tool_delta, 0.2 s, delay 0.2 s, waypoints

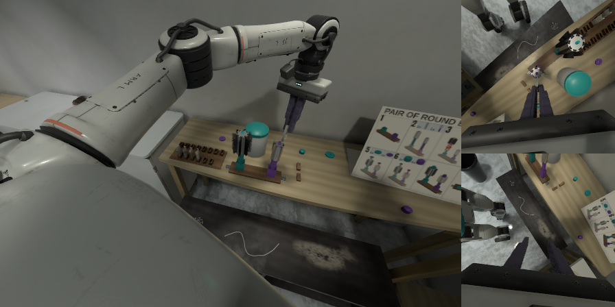R 437 249 52, -16 96 24, 84 0 55, 51. L 200 326 444, 0 100 0, -70 0 71, 6. Base. Head 38 46. Camera 577, 0 72 70, 100 0 0

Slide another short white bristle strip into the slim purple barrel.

R499500500500500500500 L500500509500500500494 B500500500 E499500
